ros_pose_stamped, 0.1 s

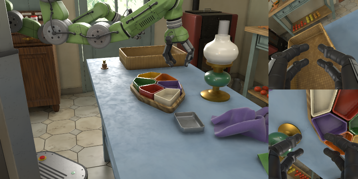R 317 -655 152, 15 -15 -98, -5 99 -16, 45, tips 19 -30 146, 18 30 147, -18 31 147, -18 -30 147. L 612 -298 201, 62 -58 -52, -78 -46 -42, 17, tips 18 17 147, 18 -16 146, -18 -17 147, -18 17 147. Base. Camera -647 -1011 444, 79 48 -38, 51 -86 -1
right_pose: {position: {x: 0.3174, y: -0.6546, z: 0.1522}, orientation: {x: -0.030, y: 0.994, z: -0.079, w: 0.071}}
right_gripper: {position: 0.0447}
right_thumb: {thumb_x: 0.0186, thumb_y: -0.0305, thumb_z: 0.1465}
right_index: {index_x: 0.0184, index_y: 0.0303, index_z: 0.1465}
right_middle: {middle_x: -0.0184, middle_y: 0.0305, middle_z: 0.1465}
right_ring: {ring_x: -0.0184, ring_y: -0.0303, ring_z: 0.1469}
left_pose: {position: {x: 0.6115, y: -0.2983, z: 0.2006}, orientation: {x: 0.703, y: -0.515, z: 0.487, w: 0.058}}
left_gripper: {position: 0.0168}
left_thumb: {thumb_x: 0.0184, thumb_y: 0.0165, thumb_z: 0.1469}
left_index: {index_x: 0.0184, index_y: -0.0163, index_z: 0.1463}
left_middle: {middle_x: -0.0184, middle_y: -0.0168, middle_z: 0.1466}
left_ring: {ring_x: -0.0184, ring_y: 0.0165, ring_z: 0.1468}
base: {forward: 0.0000, left: 0.0000, turn_left: 0.000}

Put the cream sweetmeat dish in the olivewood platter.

right_pose: {position: {x: 0.3694, y: -0.6408, z: 0.1778}, orientation: {x: -0.031, y: 0.977, z: -0.163, w: 0.132}}
right_gripper: {position: 0.0449}
right_thumb: {thumb_x: 0.0186, thumb_y: -0.0300, thumb_z: 0.1466}
right_index: {index_x: 0.0184, index_y: 0.0306, index_z: 0.1466}
right_middle: {middle_x: -0.0184, middle_y: 0.0310, middle_z: 0.1465}
right_ring: {ring_x: -0.0184, ring_y: -0.0302, ring_z: 0.1469}
left_pose: {position: {x: 0.6113, y: -0.2986, z: 0.1999}, orientation: {x: 0.703, y: -0.515, z: 0.487, w: 0.059}}
left_gripper: {position: 0.0170}
left_thumb: {thumb_x: 0.0184, thumb_y: 0.0168, thumb_z: 0.1460}
left_index: {index_x: 0.0184, index_y: -0.0161, index_z: 0.1459}
left_middle: {middle_x: -0.0184, middle_y: -0.0167, middle_z: 0.1466}
left_ring: {ring_x: -0.0184, ring_y: 0.0161, ring_z: 0.1468}
base: {forward: -0.0002, left: -0.0001, turn_left: 0.000}
